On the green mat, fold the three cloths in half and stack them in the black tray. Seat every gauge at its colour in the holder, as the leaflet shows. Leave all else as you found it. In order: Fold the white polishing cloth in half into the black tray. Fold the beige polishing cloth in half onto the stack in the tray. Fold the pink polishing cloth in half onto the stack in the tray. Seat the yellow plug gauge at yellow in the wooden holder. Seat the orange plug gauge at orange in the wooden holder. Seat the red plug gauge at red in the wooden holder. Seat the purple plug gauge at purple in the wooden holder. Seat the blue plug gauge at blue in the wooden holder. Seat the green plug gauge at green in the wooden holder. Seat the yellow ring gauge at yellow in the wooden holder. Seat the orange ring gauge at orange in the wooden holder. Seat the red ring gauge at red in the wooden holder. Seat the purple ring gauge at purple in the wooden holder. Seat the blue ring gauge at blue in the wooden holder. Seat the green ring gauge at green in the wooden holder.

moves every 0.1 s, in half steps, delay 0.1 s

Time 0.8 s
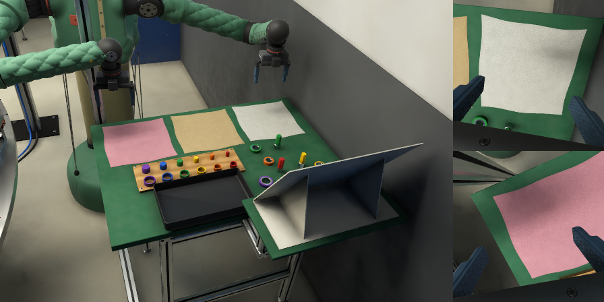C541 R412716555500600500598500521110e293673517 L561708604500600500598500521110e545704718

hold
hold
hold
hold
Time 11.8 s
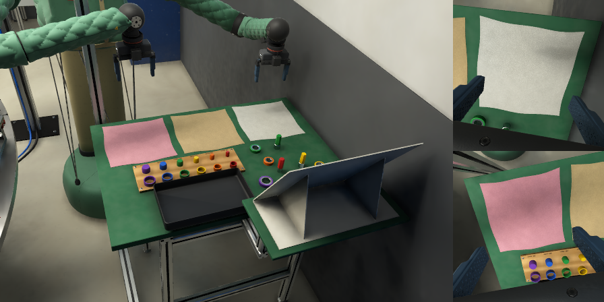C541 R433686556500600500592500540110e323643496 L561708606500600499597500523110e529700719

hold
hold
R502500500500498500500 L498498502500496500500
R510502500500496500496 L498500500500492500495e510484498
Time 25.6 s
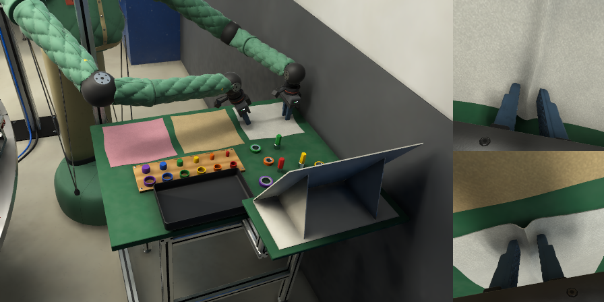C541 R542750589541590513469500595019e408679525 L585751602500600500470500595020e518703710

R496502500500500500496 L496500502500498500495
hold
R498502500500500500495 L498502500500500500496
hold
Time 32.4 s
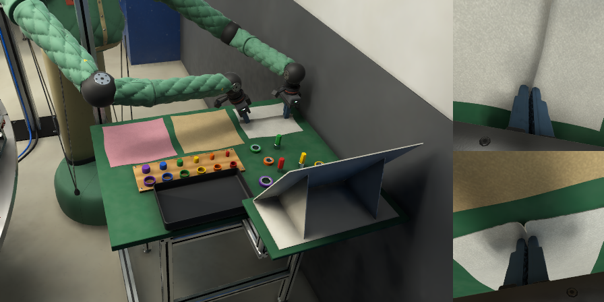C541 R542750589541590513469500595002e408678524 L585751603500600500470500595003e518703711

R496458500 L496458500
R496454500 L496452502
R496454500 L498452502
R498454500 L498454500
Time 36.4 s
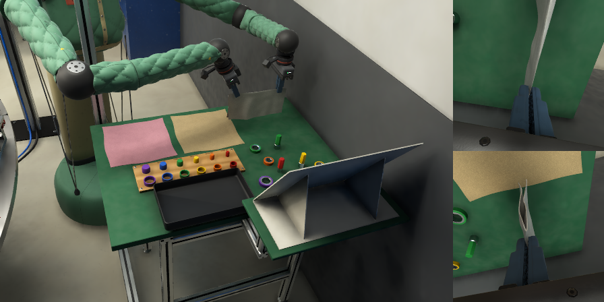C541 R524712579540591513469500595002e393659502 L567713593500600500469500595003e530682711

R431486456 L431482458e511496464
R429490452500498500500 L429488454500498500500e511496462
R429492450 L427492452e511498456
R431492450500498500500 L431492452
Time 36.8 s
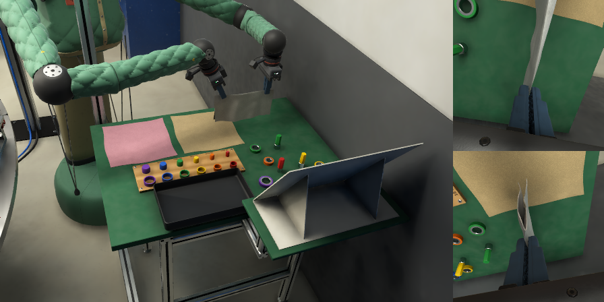C541 R508710569540590514468500595002e379659493 L551711583500600501468500595003e532680705

R429496448 L427494450e505512448
R431496450 L431496450498498500500e509500448
R433496448500498500500 L433494450
R434496444 L434494446e502512436
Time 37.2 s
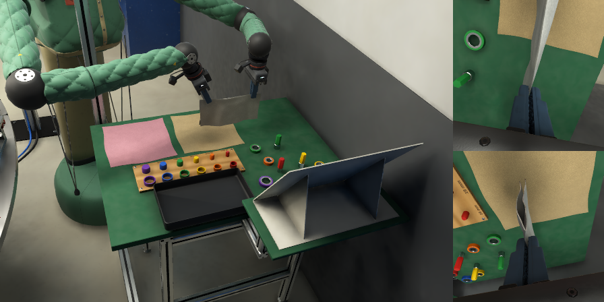C541 R496709559540590514467500595002e363658485 L539711574500600500467500594003e534681696

R440496442 L438494442e506500432
R446496437500498502500 L446494439500498500500e506498426
R452498433 L452496435e500510422
R456496429 L456498431e502500418
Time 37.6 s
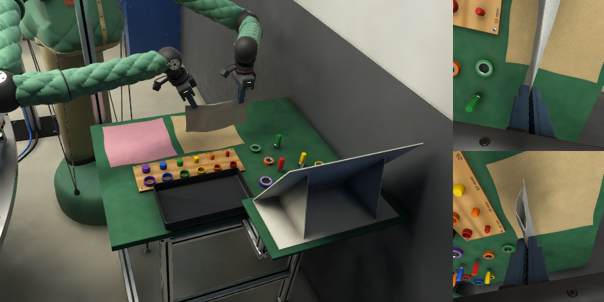C541 R484709547540591514466500594002e349657480 L527710562500600500466500594003e534681683

R460496425 L458496427e502492414
R464496423 L464494425e496500412
R466496421 L466496423e487512408
R468496421 L466496421500498500500e487504408
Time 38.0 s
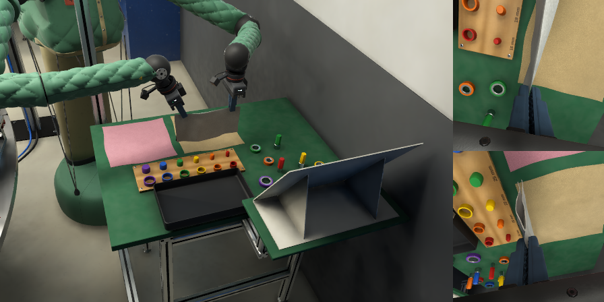C541 R476709529540591515466500594002e336655476 L518710544500600500466500594003e534680667

R470498423500498500500 L468498425e496482414
R472498423 L474496425e494480416
R478498427 L480496427e486494418
R484498428 L484498428e478504419
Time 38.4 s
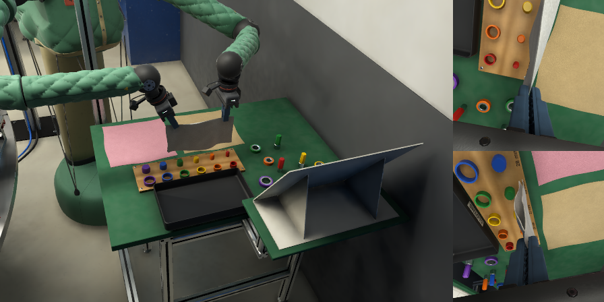C541 R471709513539591515465500594002e326654475 L513710528500600500465500594003e533677651

R490500432 L490502434e478504425
R496500436 L496500436e478500429
R502502436 L502500436
R508502438 L506500438
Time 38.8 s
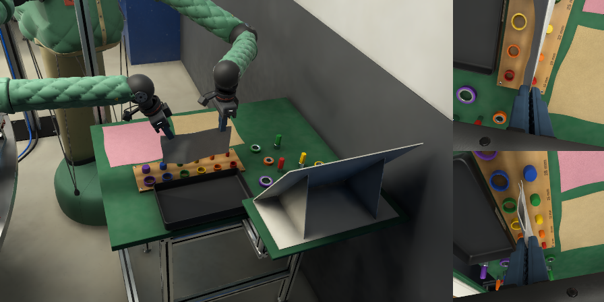C541 R470710499539591515465499594002e323653475 L512711515500600501465499594003e529677638

R510504442 L510502442
R511502446 L512502444
R511502446e518502502 L511502446
R511502452 L509500452
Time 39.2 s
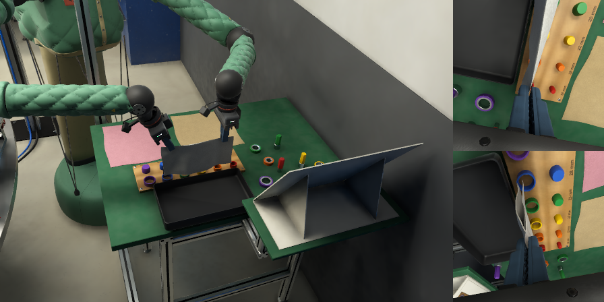C541 R472711487539591515465499594002e324653475 L515712502500600501465499594003e525676628

R509500456 L509500458
R507498466 L507500466
R505498474 L505500474e483490460
R504498484 L504498482
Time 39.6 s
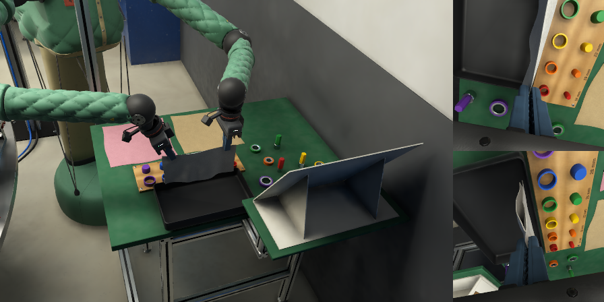C541 R474712480539591515465499594002e326653475 L516713495500600501465499594003e522675621

R502498490 L504496490
R500498496
hold
L498496502
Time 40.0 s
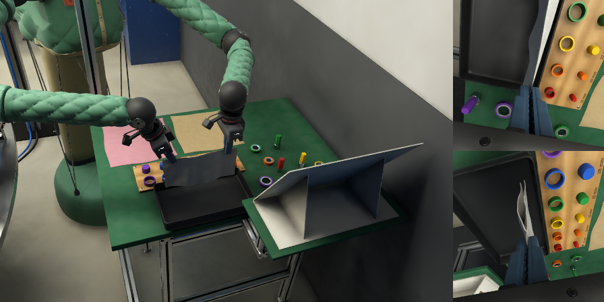C541 R475712477539591515465500594002e326653475 L517713493500600500465500594003e522674619

hold
hold
hold
hold
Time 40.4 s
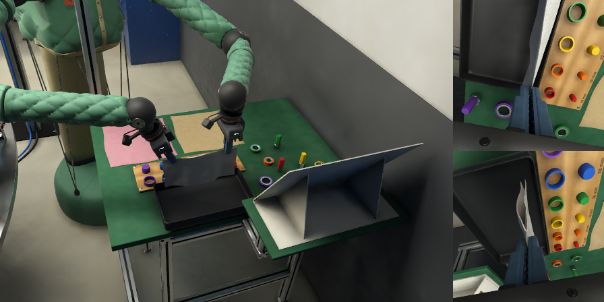C541 R475712477539591515465500594002e326653475 L517713493500600500465500594003e522674619

hold
R500496502 L502498504
R502496504
hold
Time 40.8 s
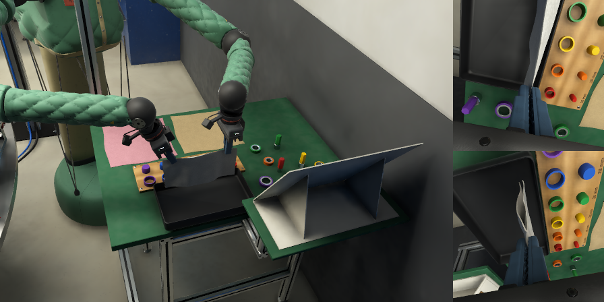C541 R475712477539591515465500594002e326653475 L517713493500600500465500594003e522674619

hold
R498498502
hold
hold
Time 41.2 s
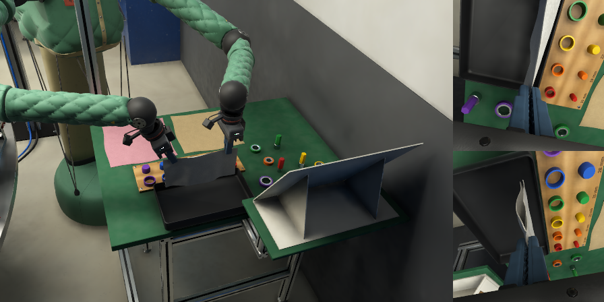C541 R475712478539591515465500594002e326654475 L517713493500600500465500594003e522674619

hold
hold
hold
hold
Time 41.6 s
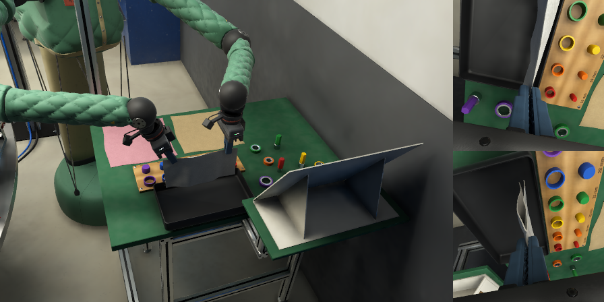C541 R475712478539591515465500594002e326654475 L517713493500600500465500594003e522674619

R498500502 L498500502
R498504502 L498504502
R498512502 L498512504
R498518504 L498518504
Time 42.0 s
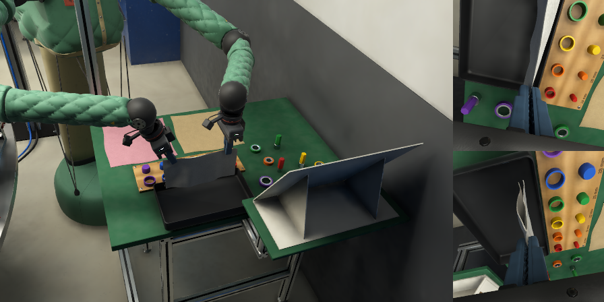C541 R475714477539591515465500594002e326654475 L517715493500600500465500594003e521675620

R498524504 L500524504
R500526502 L500526502
R502526498 L500526498
R502522494 L502524494
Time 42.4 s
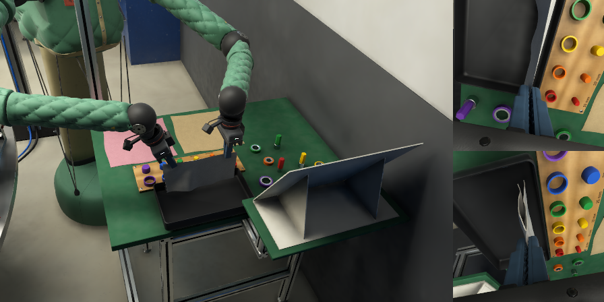C541 R475719477539591515465500594002e327657476 L517721493500600500465500594003e520677620

R504518490 L504520488
R506518486 L504518486
R506518484e524514507 L506516484
R506516484e524514507 L508516484
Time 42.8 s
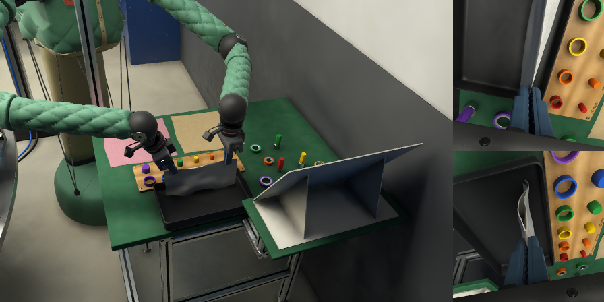C541 R476723475539591515465500594002e328659476 L518725491500600500465500594003e518678617

R506516484e524514507 L508514484
R506516484e526516507 L506516484
R506516482e528514507 L506516484
R506516484 L506516484
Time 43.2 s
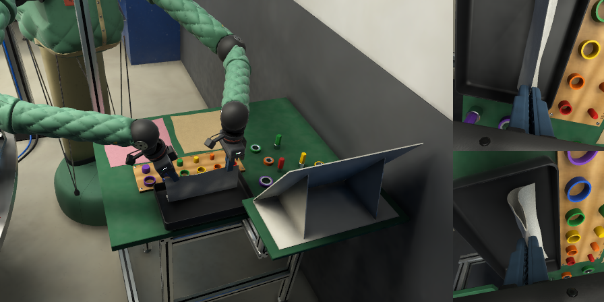C541 R477727471539591515465500594002e330661477 L520729487500600501465500594003e516679614

R506516486 L508516484
R506516486 L506516484
R506516484 L506516484
R506516484 L506516486
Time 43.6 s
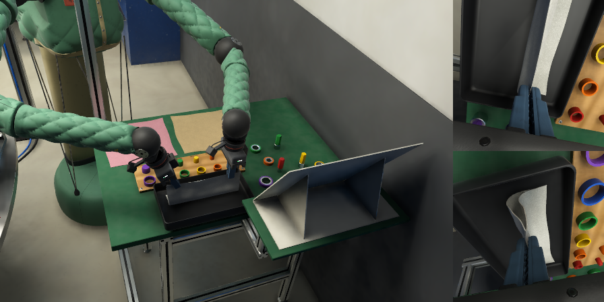C541 R479731467539591515465499594002e332662478 L521733483500600501465500594003e513679610

R506516484 L506516486
R506516486 L506516486
R506518486 L506516484
R506516486 L506516486
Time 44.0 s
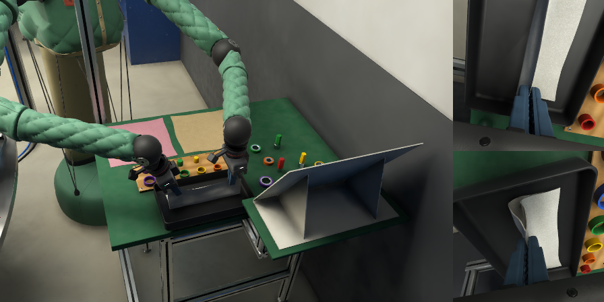C541 R480736463539591515465499594002e335665479 L523737479500600500465500594003e511679606

R506516488 L506516488
R506514488 L504514488
R506514488 L504514490e473492463
R504512488 L504514490
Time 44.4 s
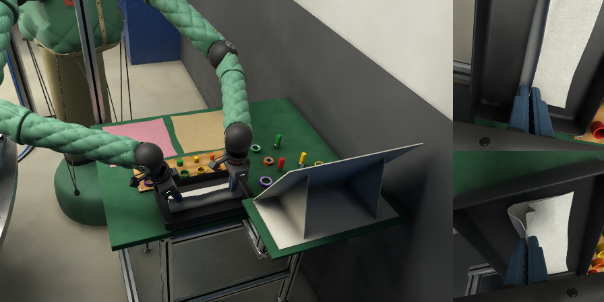C541 R481740460539591515465499594002e337667480 L523741476500600500465500594003e508679602

R504514490 L506514490
R504516490 L504516488
R506514490 L504514488
R506514490 L506514490
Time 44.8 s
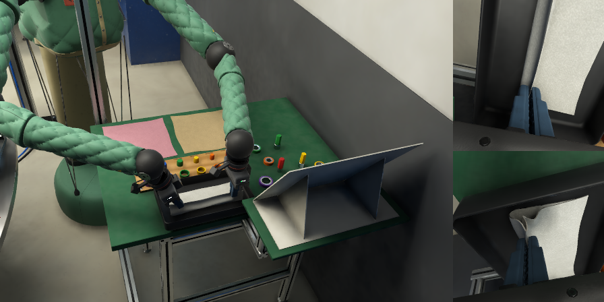C541 R482743458539591515465499594002e339668481 L525745473500600500465500594003e505679599

R504512490 L504512492
R502510492 L502510494
R502504494 L502506496
R502504498 L502504498
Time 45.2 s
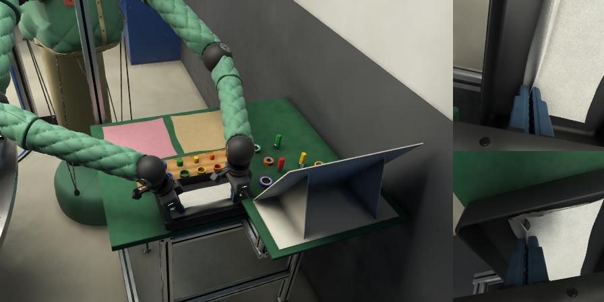C541 R483746455539591515465500594002e341670482 L525747471500600500465500594003e503679596

hold
hold
L500502504
R500496502
hold
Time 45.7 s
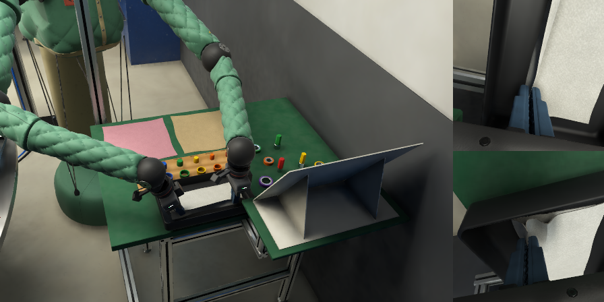C541 R483747455539591515465500594002e341670482 L526748470500600500465500594003e502679596

hold
R500494500 L500500502
R500492500e522500505 L500498502
R500488498 L500496500
R502486498 L500494498
R502490496 L502492496
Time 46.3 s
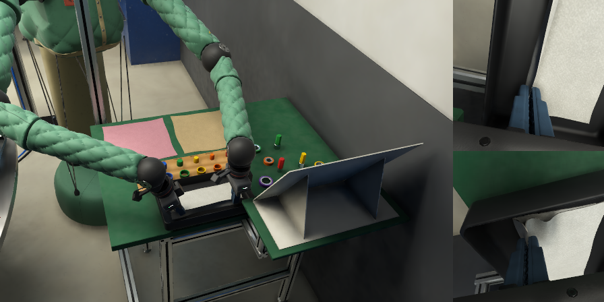C541 R484745454539591515465500594002e342669481 L526747470500600500465500594003e502678595

R502494496 L502492494
R502496494 L502494494
R502496496
L502496502
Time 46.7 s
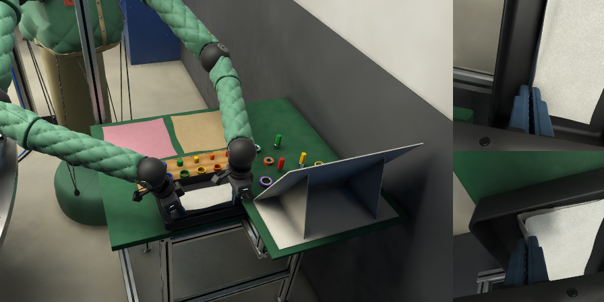C541 R484745453539591515465500594002e343669482 L526747468500600500465500594003e501677593

hold
hold
L498496502
hold
R500496502500500500504 L498496502500500500504
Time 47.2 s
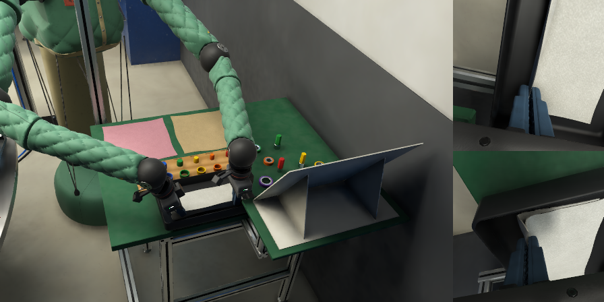C541 R484745452539591515465500594002e343669482 L526747468500600500465500594003e501677593

hold
R500496504500500500510 L500496504498500500511
hold
R500496502500500500508 L500496504500500500507
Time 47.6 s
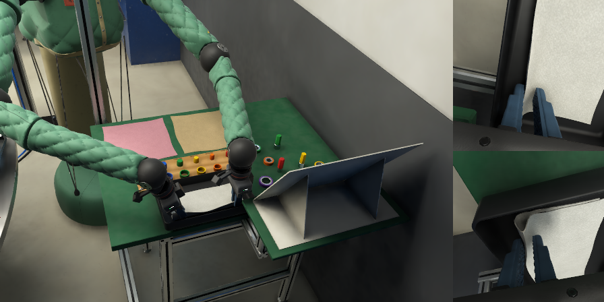C541 R484745453539591515465499594021e343669482 L527747468500600500465500594021e501677593

hold
hold
hold
R498494504
R498492504 L498492504
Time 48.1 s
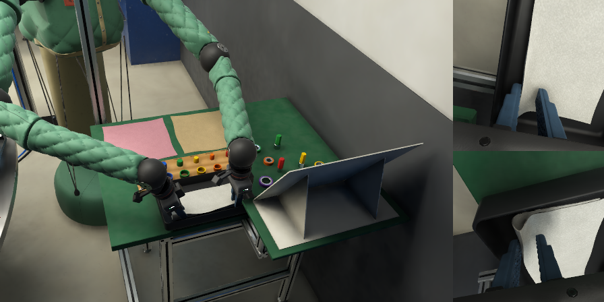C541 R484745452539591515465499594021e343669482 L527747468500600500465500594021e501677593

R500490502498500500503 L498490504500500500503
R502484500 L500484502
R502478500 L500480500500500500504
R500476500 L500476500
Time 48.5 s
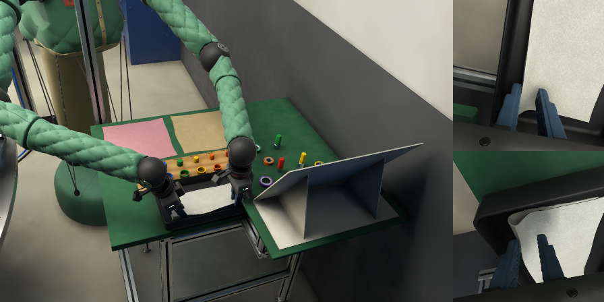C541 R484743452539591515465500594024e343668481 L527745468500600500465500594025e501676593

R500474500 L500474500
R500472500 L502472502
R500470500500500500505 L500472502498500500504
R498468506 L498468508
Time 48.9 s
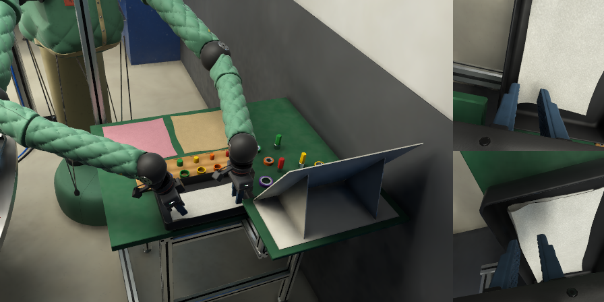C541 R484739452539591515465500594029e342666480 L527740467500600500465500594029e502675593

R496462514500500500505e512490500 L494462514500500500505e498484490
R493456522e504486496 L493454522e504484498
R489452526500500500504e500486496 L491450526500500500505e508488504
R489450530 L489452530e510494508
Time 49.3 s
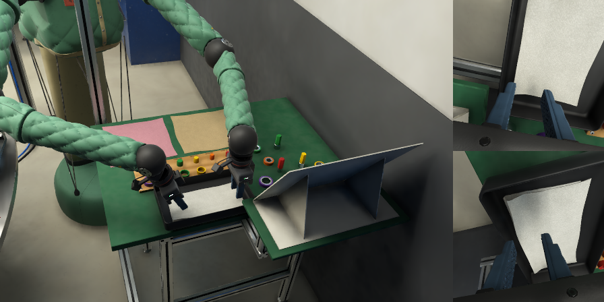C541 R483732454540591515465500594038e338661478 L526733470501600500465500594039e507673598

R493452528 L489456528500500502500e508492504
R493466522 L493466522
R494478514 L496476514
R498488508 L498488508
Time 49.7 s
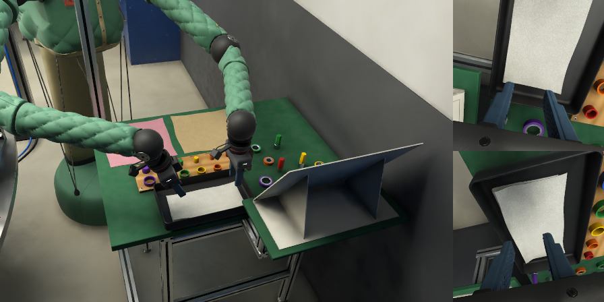C541 R481723459540591515465500594038e335658477 L524725475500600500465500594039e511672602

R500492504500500500503
hold
hold
hold
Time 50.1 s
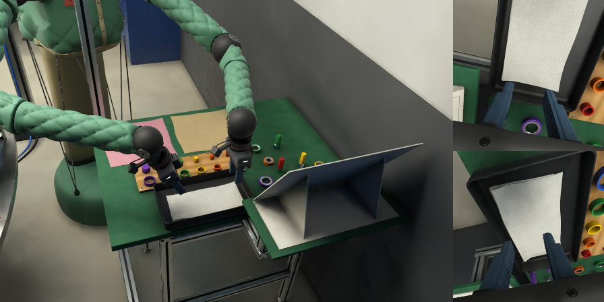C541 R482723460540591515465500594041e335658477 L524725475500600500465500594039e511672603

hold
R498498510 L498496510
R499498520498500502500 L499498520
R499500536498500504500 L499500538
R501500552498500506500 L499500552
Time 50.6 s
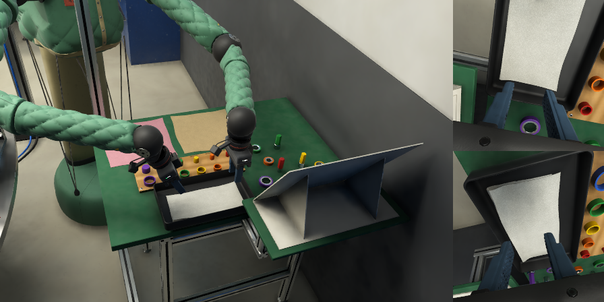C541 R481723463538591514465500594041e335658477 L524725479500600500465500594039e514673606

R500504570496500510500 L502500570
R500504584494500512500e532494505 L500502582
R501506592494500512500 L501504592
R501506594496500512500 L499506594
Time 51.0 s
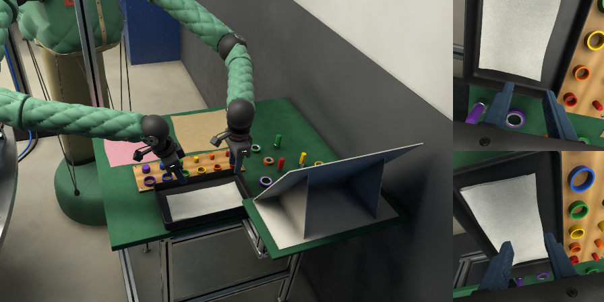C541 R482724476533594512465500594041e338656477 L524725492500600500465500594039e521678622

R499508594496500512500 L501506594e526518573
R497506592496500512500 L499506592e526510571
R499506596496500512500 L499504594
R497504596496500512500 L499504596
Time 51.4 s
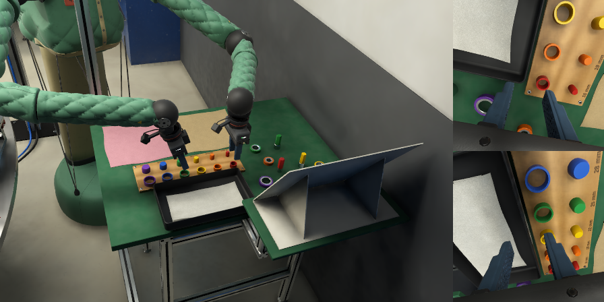C541 R482726495525596509466500594041e344656478 L524727511500600500465501594039e528681640

R497504592494500512500e554500515 L499502594
R497506594496500512500e558500516 L499504594
R499506592496500512500e559502518 L497504592500502500500
R497508592496500512500e559506520 L497506592
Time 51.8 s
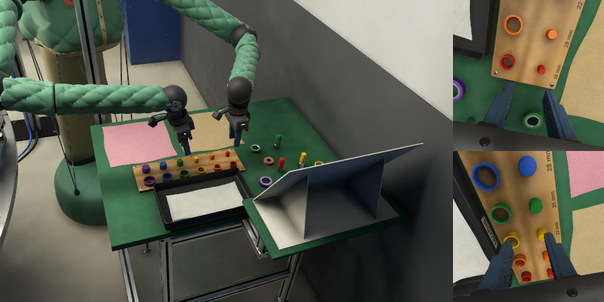C541 R482728515516598506466500594041e352654480 L524728530500600499465501594039e532682659

R497504592496500512500 L499504592
R497506592496500512500 L499504592
R497506592496500512500 L496504590
R494508588494500512500 L494506588
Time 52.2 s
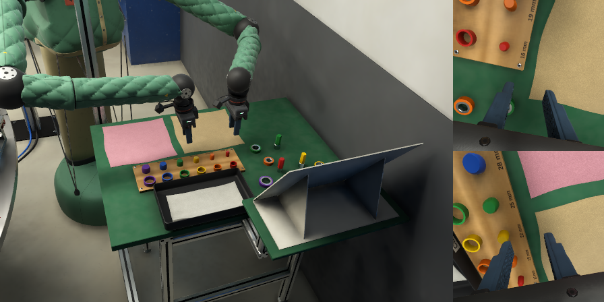C541 R482730536507600502466500594041e363655484 L525730551501600499466501594039e535681678

R492512584496500510500 L492512584
R490516576498500508500e549514527 L490516576
R486526568498500506500e539516523 L488524568
R486530558 L486528556
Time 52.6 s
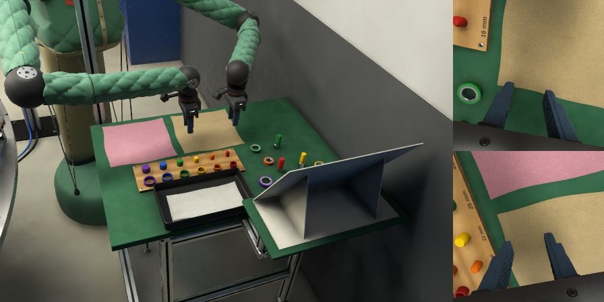C541 R481734551501600500466500594041e372657489 L523734567500600499466501594039e535679693

R483536552 L483534550e497498538
R483534544 L481536545
R483534534 L485534536
R487534528 L487534528
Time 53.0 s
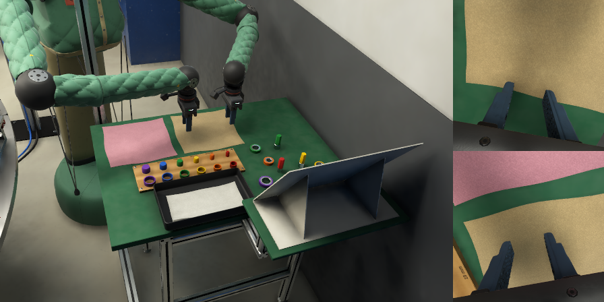C541 R478741560500600500466500594041e375662491 L521741576500600500466501594039e534678702

R490532518 L492530518
R494526512 L494526510
R496520504 L496520504
R498516502 L496516502
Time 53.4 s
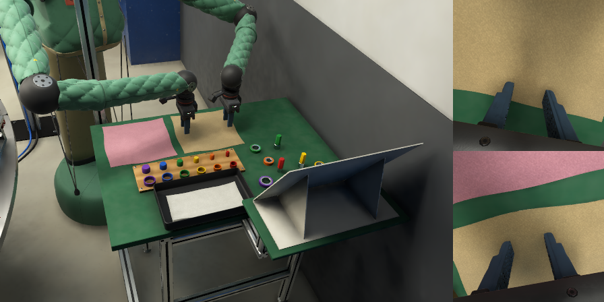C541 R477747564500600500466500594041e375666493 L520747579500600500466500594039e533680704

R498510500 L496508500
R496506502 L496504500
L498500500
R498498500
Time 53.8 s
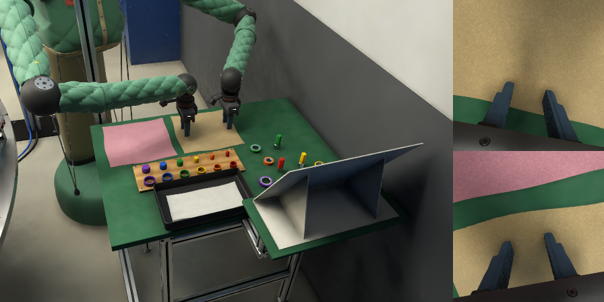C541 R477750564500600500466500594041e375668493 L519750579500600500466500594039e532680704

hold
hold
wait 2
R496496500 L496496500
R496498498
